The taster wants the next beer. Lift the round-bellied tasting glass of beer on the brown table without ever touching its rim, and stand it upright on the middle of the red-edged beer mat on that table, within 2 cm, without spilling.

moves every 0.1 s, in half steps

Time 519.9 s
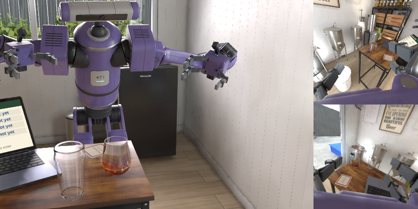C518 R399566555570516430429502430128e293579650 L540583578447527420416471546128e566595707

hold
L497504493
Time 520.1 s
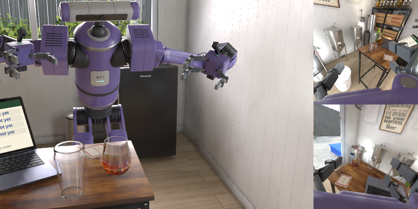C518 R399566555570516430429502430128e293579650 L539583578447527420416471546128e566595707

L492508483
L481514467499500496500
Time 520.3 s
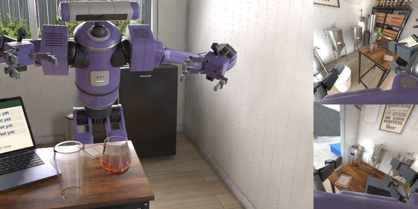C518 R399566555570516430429502430128e293579650 L538584575447527420416472546128e566594705

L467524450498502494500
L455532438498502494500
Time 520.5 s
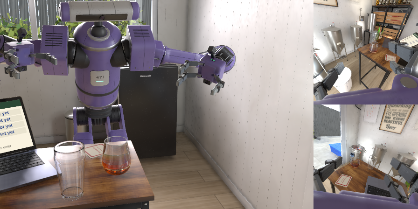C518 R399566555570516430429502430128e293579650 L534588569447528420416474547128e568592701

L447538432498502491500
L439542434497502490500
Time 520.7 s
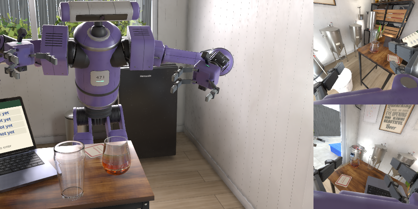C518 R399566555570516430429502430128e293579650 L528592561447529420415477548128e570589695

L434542438496502488500
L431544443496502488500
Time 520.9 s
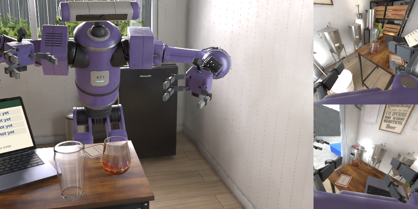C518 R399566555570516430429502430128e293579650 L520597554448530420415482549128e571584688

L430546449496502488500e506464428
L430546451496502488500e502486426
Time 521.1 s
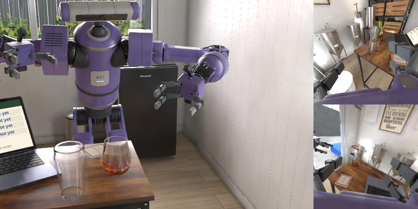C518 R399566555570516430429502430128e293579649 L512602549448531420414487550128e572580680

L427546454496502488500e498506424
L424546456496504488500e492534424
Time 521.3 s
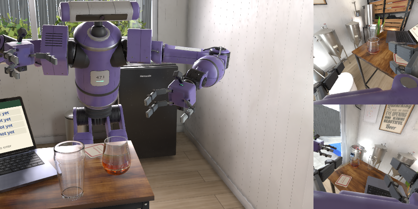C518 R399566555570516430429502430128e293579650 L504607544449532420414492551128e572581671

L422546458497504490500e483576429
L424546456498502491500e472600430
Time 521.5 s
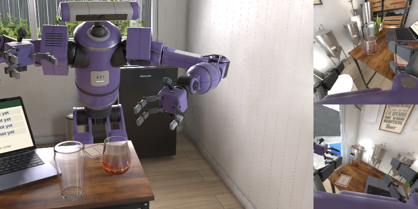C518 R399566555570516430429502430128e293579650 L496612539449533420415496552128e570589663

L426544457498500491500e462598431
L436538459499500493500e461582439
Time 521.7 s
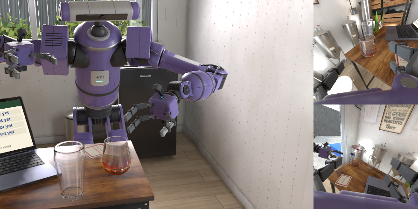C518 R399566555570516430429502430128e293579650 L488617534450534420415499553128e566600656

L449530462499500496500e464562449
L465522469e471540461
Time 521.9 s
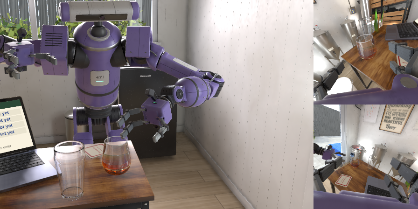C518 R399566555570516430429502430128e293579650 L483620530450534420415500553128e562607650

L478514479e483524475
L490508488e491512486
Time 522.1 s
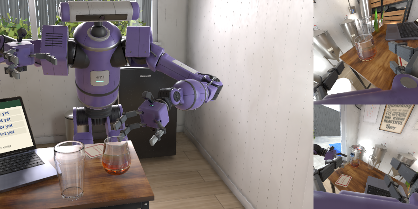C518 R399566555570516430429502430128e293579650 L481622528451535420415500553128e559610647

Le496504495
L500498500
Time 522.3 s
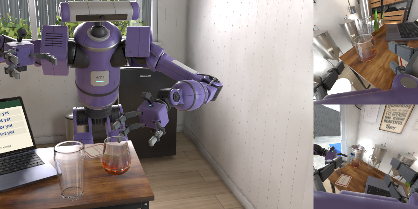C518 R399566555570516430429502430128e293579650 L481621528451534420415500553128e559610646

hold
hold
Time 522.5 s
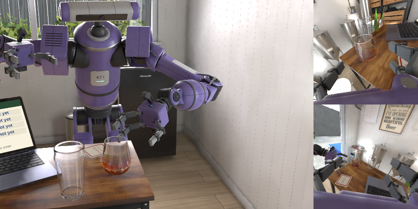C518 R399566555570516430429502430128e293579650 L481621528451534420415500553128e559610646

L496502495
L491506486
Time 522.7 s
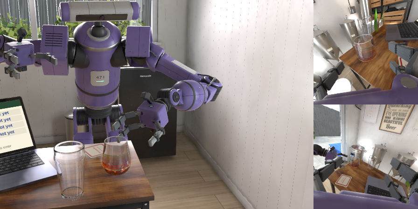C518 R399566555570516430429502430128e293579650 L480622527451534420415500553128e559611646

L483512470
L473518457
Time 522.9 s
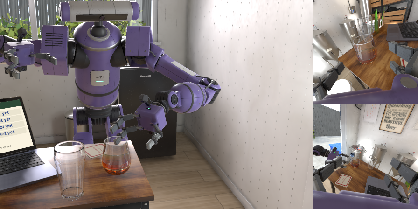C518 R399566555570516430429502430128e293579650 L478623523450534420415500553128e557612643

L468522448
L467522447
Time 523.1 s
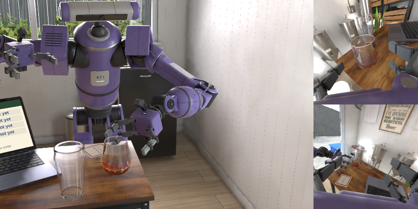C518 R399566555570516430429502430128e293579650 L474626517450534420415500553128e552615638

L471520454
L477516462500500500487
